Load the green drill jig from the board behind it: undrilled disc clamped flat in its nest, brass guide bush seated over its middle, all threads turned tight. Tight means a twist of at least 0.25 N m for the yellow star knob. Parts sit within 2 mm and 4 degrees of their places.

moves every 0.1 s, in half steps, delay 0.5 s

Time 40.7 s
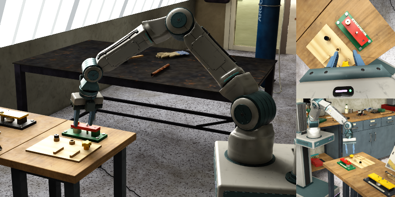C517 R437661685482596519589508544047e525563672

R509534478490514493500
R506524489496506495500
hold
hold
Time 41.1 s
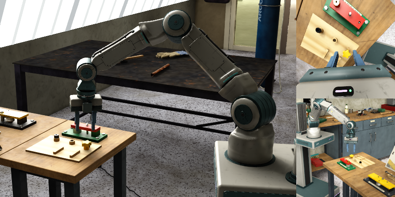C517 R441662675495600507597503524047e523565671

hold
R498514501500502500500
R498530501500504500500
R498540501500504500500
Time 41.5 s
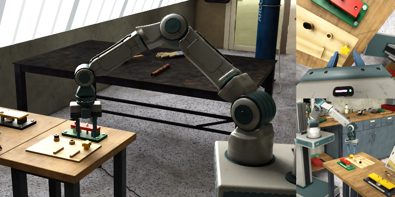C517 R442667671500600501599500515047e520568672

R500534500e492520511
R500522500e496514511
Re500506504
R500500500
R502500499500500500476
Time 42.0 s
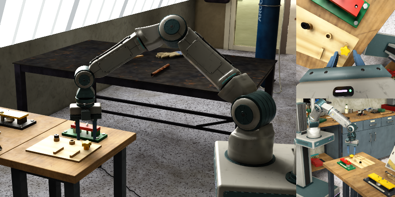C517 R442670671500600501599500514047e519570672

hold
R500500500
hold
hold
